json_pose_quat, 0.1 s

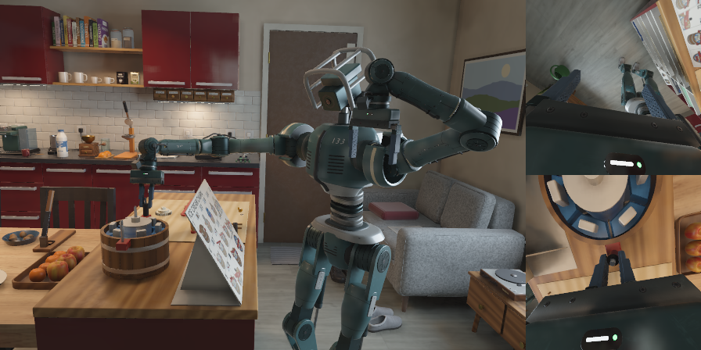R 635 -370 177, 18 22 -96, 80 -61 1, 19. L 322 339 424, 0 0 -100, 0 -100 0, 110. Base. Camera 1155 916 564, -62 -76 -20, -78 63 3
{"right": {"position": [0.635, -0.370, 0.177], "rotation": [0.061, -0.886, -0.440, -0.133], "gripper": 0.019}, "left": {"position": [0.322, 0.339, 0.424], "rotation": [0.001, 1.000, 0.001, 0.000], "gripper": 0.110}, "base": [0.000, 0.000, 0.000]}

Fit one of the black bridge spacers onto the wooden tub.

{"right": {"position": [0.635, -0.370, 0.175], "rotation": [0.065, -0.887, -0.440, -0.128], "gripper": 0.034}}
